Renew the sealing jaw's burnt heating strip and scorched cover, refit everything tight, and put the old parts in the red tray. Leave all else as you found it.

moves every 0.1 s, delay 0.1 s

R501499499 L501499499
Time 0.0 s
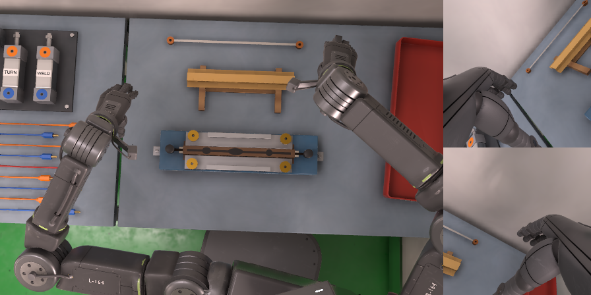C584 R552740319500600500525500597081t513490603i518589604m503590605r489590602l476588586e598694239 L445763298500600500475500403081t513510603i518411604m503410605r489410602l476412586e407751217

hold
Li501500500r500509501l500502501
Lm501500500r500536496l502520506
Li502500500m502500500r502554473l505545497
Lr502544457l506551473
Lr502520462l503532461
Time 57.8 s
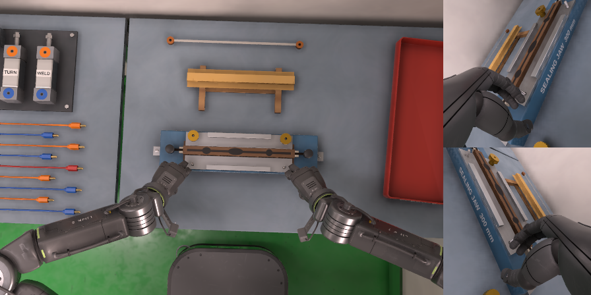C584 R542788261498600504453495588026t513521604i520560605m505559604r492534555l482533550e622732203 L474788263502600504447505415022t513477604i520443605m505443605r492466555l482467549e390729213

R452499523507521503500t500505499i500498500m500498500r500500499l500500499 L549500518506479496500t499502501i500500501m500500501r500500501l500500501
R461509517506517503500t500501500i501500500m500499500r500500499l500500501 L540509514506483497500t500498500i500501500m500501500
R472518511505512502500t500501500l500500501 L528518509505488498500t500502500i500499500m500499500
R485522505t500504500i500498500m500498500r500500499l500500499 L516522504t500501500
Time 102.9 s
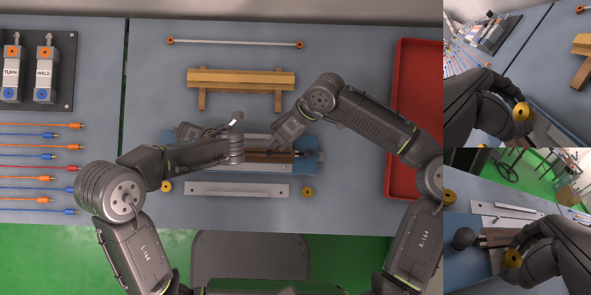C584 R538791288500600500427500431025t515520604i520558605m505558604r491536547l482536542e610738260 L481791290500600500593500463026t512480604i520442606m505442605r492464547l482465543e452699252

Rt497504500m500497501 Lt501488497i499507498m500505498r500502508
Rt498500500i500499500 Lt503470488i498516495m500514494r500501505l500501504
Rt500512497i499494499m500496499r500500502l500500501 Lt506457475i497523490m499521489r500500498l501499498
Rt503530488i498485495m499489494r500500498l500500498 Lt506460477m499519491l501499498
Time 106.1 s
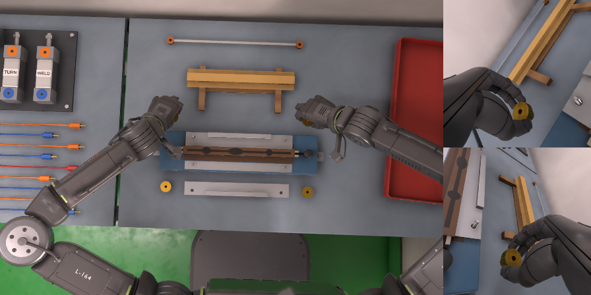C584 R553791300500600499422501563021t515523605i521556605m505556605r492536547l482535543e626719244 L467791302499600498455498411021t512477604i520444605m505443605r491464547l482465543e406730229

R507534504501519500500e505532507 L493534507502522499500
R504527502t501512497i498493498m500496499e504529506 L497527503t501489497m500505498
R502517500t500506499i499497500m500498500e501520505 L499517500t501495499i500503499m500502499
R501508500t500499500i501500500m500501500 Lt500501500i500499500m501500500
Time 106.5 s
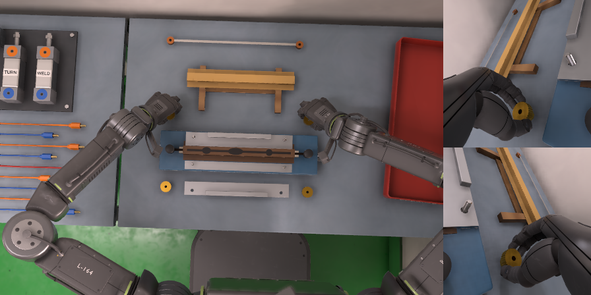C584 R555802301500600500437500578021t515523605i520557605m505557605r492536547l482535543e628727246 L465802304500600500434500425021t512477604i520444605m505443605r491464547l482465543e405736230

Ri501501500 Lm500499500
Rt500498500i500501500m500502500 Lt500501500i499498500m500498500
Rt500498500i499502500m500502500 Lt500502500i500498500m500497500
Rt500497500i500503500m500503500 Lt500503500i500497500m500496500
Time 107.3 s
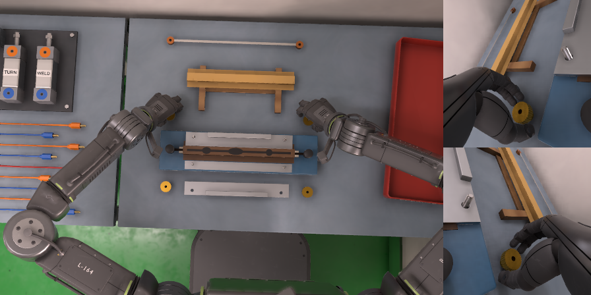C584 R555803302500600500438500578036t514515605i521564606m505563605r492535550l482534546e628730246 L464803304500600500434500425036t512485604i520437605m505436605r491465550l482466546e405737231

Ri499500500r500498503l501499503 Ll500501503
hold
Lr500500502l500500501
Rr500501501l500500501
Ll501500501
hold
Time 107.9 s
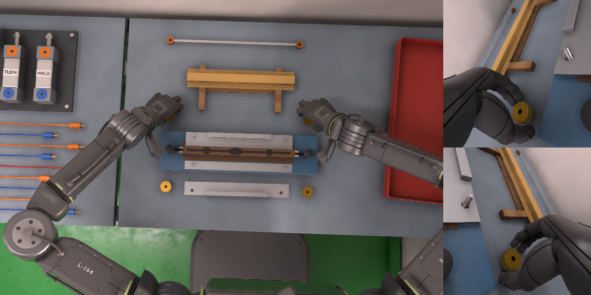C584 R555803302500600500438500578037t513514605i520564606m505564605r492533554l482533549e628730246 L464803304500600500434500425037t512486604i520436605m505436605r491467555l482467549e405737231

Rr500500501
hold
R500498499 L500497499
R500490498 L500490499
R499481498500501500500t500504500i500495500m500497500 L502480498t500496500i500503500m500503500
R495472496500503500500t500506500i500494500m500495500 L507472496500498500500t500495500i500505500m500505500
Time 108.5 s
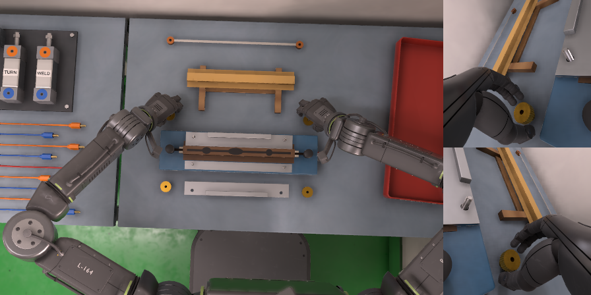C584 R555802301500600500438500578037t513514605i520564606m505564605r492533555l482533550e628729246 L464801304500600500433500425037t512486604i520436605m505436605r492466556l482467550e405737231

R488467494499506500500i500494499 L513466493499494500500t500495500i500505500
R477465490499510499500t500502499i500498499m500499500 L523465489499490501500t500496500i500504500m500504500
R467468487498514499500t500506498i500496499m500498499r500501500l500500499e475476512 L532468484498486501500t501496500m500502500r500500499
R457477483497518499500t499502500i500499500m500498500l500500501 L542477480498482502500t500499500m500502500r500499500
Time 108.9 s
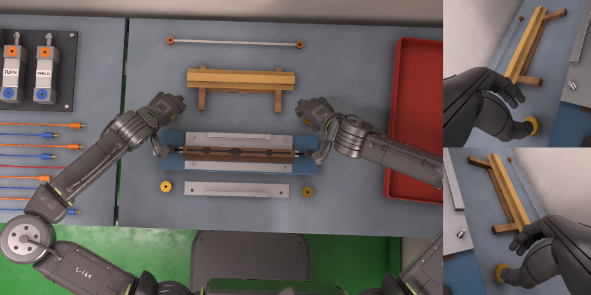C584 R550791300501600499444501583026t513520604i520558605m505559605r492533555l482533550e627725246 L469791302499600499439499421026t512480605i520442605m505441605r492466556l482467550e405734230

R451487481497521498500t500503500l501500500 L548487477497479502500t500497500i500502500e522479526
R449495479497522498500t500506499i500498500m500497500r500500498l500500499 L550495476497478502500t500499500i500501500e526479531
R452501480498521499500t500499500i500501500m500501500r500500501l500500499 L547501477497479501500t500499500e530481533
R462510484498517500500m500500501l500500501 L538510481498483500500t500501500i500499500r500501500
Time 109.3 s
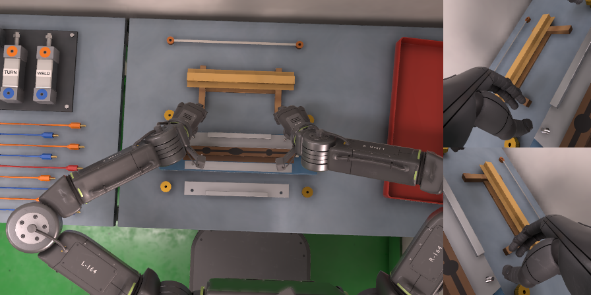C584 R535787293502600495464506593018t513525604i520556605m505556605r492534554l482533549e614718253 L484787295497600495458495409022t513478605i520444605m505443605r492466556l482467550e411727236

R473518488499511500500m500501500l500500501 L527518486499488500500
R486522493499506500500 L515522492
R494520496 L507520496
R498513498
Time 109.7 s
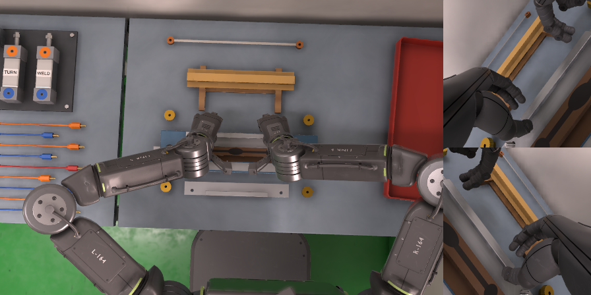C584 R526792290502600493477507597023t513522604i520557605m505557605r492534556l482533550e601718259 L492792291498600494471493405023t513479605i520443605m505443605r492467556l482467550e418725245

L501506498
hold
R501500499t500503500i500498500m500497500 Lt500496500i500503500m500503500
Rt500504500i500496500m500496500 Lt500495500i500505500m500505500
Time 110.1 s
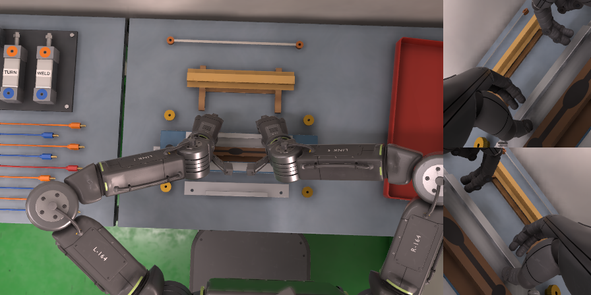C584 R526795290502600493477507597023t513522604i520557605m505557605r492534556l482533550e600721260 L493795291498600494471493405023t513478605i520443605m505443605r492467556l482467550e418727246

Rm500496500 Lt500495500i500505500
Rt500504500i500496500m500496500 Lt500494500m500505500
Rt500504500i500501500m500496500 Lt500495500i500500499m500505500
Rt500504500m500496500 Lt500494499m500505500
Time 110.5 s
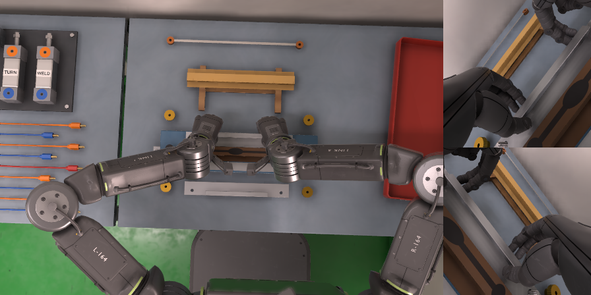C584 R526795290502600493477507597016t513524604i520554605m505552605r492534556l482533550e600721260 L493795291498600494471493405014t512475605i520446606m505449605r492467556l482467550e418727246

Rt500505500m500496500 Lt500493499m500501500
Rt500505500m500501500 Lt500493499i500499500m500499499
Rt500506500m500501500 Lt500497499m500502499
Rt500507499 Lt501494498i499502500m500505498r500499499l500500499
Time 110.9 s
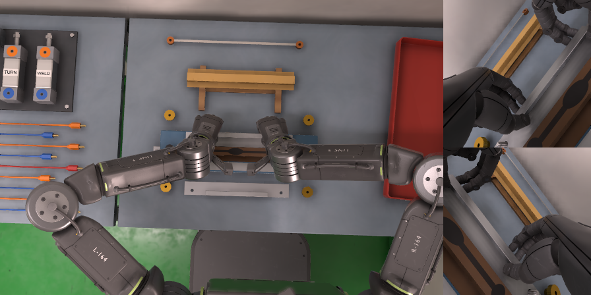C584 R526795290502600493477507597014t513527605i520556605m505551605r492534556l482533550e600720260 L493795291498600494471493405011t512471605i520445605m505449605r492467556l482467550e419727246

Rt500507499 Lt501490496i499505499m500508497r500500497l500500498
Rt500507499 Lt501488496i499505499
Rt500504499i500499500m500498499r500500499 Ll501500498
Rt501508497i500497499m500496498r500500498l500500499 Lm499507497r500500498l501500498
Rt501513495i499495499m500494497r500500497l501500498 Lr500500498
